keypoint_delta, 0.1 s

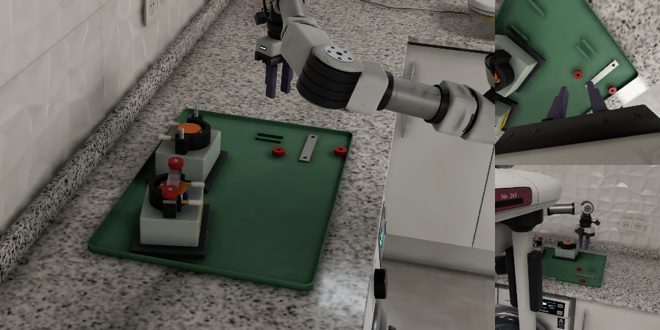R 102 706 1621, -1 100 0, 71 1 71, 36. Base. Camera 1762, 2 48 88, 100 -5 0

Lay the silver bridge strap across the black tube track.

R525513507491500514511500484
